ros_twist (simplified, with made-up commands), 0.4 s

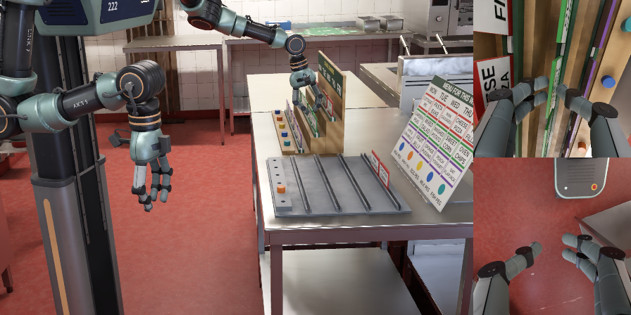R 277 -240 169, 0 0 -100, -2 100 0, 26, tips 0 -22 146, 12 21 147, -12 21 147. L 390 682 115, 23 9 -97, -88 -41 -24, 9, tips 0 14 146, 12 -12 146, -12 -13 147. Base. Camera 763 -1056 594, -33 88 -35, 94 34 -4

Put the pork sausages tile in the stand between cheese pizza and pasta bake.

right_twist: {linear: {x: 0.000, y: 0.000, z: 0.000}, angular: {x: 0.00, y: 0.00, z: 0.00}}
right_gripper: {position: 0.026}
right_thumb: {thumb_x: 0.000, thumb_y: 0.000, thumb_z: 0.000}
right_index: {index_x: 0.000, index_y: 0.000, index_z: 0.000}
right_middle: {middle_x: 0.000, middle_y: 0.000, middle_z: 0.000}
left_twist: {linear: {x: -0.001, y: 0.000, z: 0.027}, angular: {x: 0.00, y: 0.00, z: 0.00}}
left_gripper: {position: 0.022}
left_thumb: {thumb_x: 0.000, thumb_y: 0.016, thumb_z: 0.000}
left_index: {index_x: 0.000, index_y: -0.018, index_z: 0.000}
left_middle: {middle_x: 0.000, middle_y: -0.014, middle_z: 0.001}
cmd_vel: {linear: {x: 0.000, y: 0.000}, angular: {z: 0.000}}
